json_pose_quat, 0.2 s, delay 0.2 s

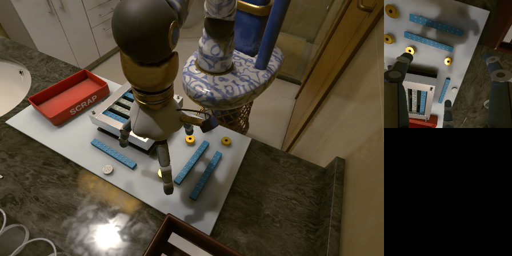R 567 219 111, 1 0 -100, 100 -8 1, 142, tips 0 -82 147, 71 41 147, -70 41 147. Camera 722 414 481, -51 -39 -77, -65 76 4
{"arm": {"position": [0.567, 0.219, 0.111], "rotation": [0.003, 0.735, 0.678, 0.001], "gripper": 0.142, "thumb": [0.000, -0.082, 0.147], "index": [0.071, 0.041, 0.147], "middle": [-0.070, 0.041, 0.147]}}

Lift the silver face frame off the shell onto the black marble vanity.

{"arm": {"position": [0.547, 0.199, 0.118], "rotation": [0.003, 0.544, 0.839, 0.003], "gripper": 0.113, "thumb": [0.000, -0.065, 0.147], "index": [0.055, 0.032, 0.147], "middle": [-0.054, 0.032, 0.147]}}
